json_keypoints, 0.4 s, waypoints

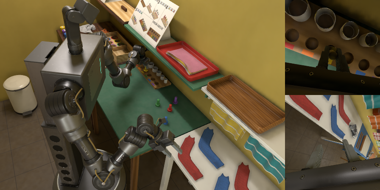R 549 -251 270, 69 -6 -72, 72 -6 69, 50. L 330 716 67, 30 30 -91, 71 -71 0, 17. Base. Camera 435 -893 1155, -6 75 -66, 99 12 5
{"right": {"points": [465.7, -243.3, 356.8, 523.4, -248.6, 246.0, 573.9, -253.1, 294.8]}, "left": {"points": [294.3, 680.7, 175.3, 343.6, 703.3, 66.7, 317.3, 729.4, 66.5]}, "base": [0.0, 0.0, 0.000]}

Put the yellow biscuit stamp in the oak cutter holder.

{"left": {"points": [294.0, 680.8, 162.7, 342.3, 704.4, 54.1, 317.8, 728.8, 54.0]}}
